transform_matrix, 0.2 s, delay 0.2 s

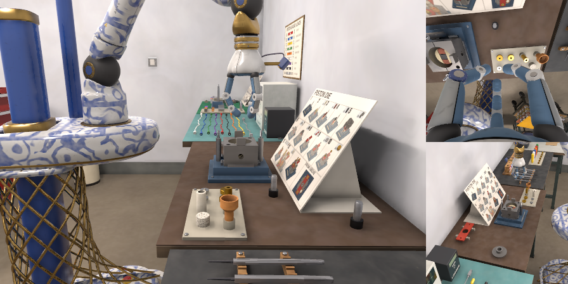R 432 -327 229, 2 0 -100, -75 -66 -1, 26, tips 0 -21 147, 18 10 146, -18 10 146. Base. Camera 179 -1050 337, 22 95 -24, 97 -23 -1
matrix: 0.662 -0.749 0.015 0.432 -0.749 -0.663 0.000 -0.327 0.010 -0.012 -1.000 0.229; gripper: 0.026; thumb: 0.000 -0.021 0.147; index: 0.018 0.010 0.146; middle: -0.018 0.010 0.146
base: 0.000 0.000 0.000

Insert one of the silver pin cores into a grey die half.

matrix: 0.672 -0.740 0.015 0.450 -0.740 -0.672 0.000 -0.330 0.010 -0.012 -1.000 0.212; thumb: 0.000 -0.020 0.147; index: 0.019 0.011 0.147
